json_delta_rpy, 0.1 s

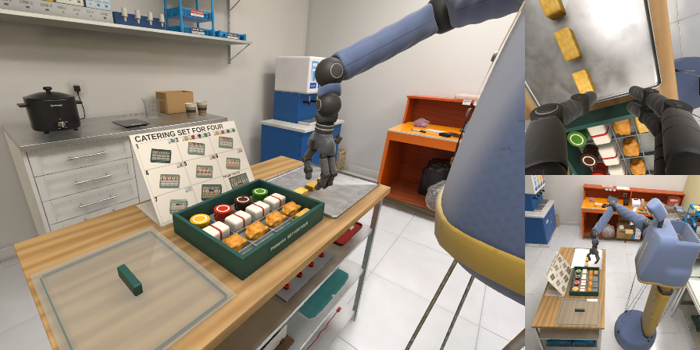R 611 -355 109, 9 -4 -100, -94 32 -10, 53, tips 0 -38 177, 15 37 178, -15 37 178. Base. Camera 132 407 471, 65 -66 -37, -71 -71 3

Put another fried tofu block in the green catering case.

{"arm": {"position": {"x": 5.8, "y": -14.1, "z": -0.7}, "rotation": {"roll": 0.1, "pitch": 0.2, "yaw": 7.2}, "grip": 0.34}}
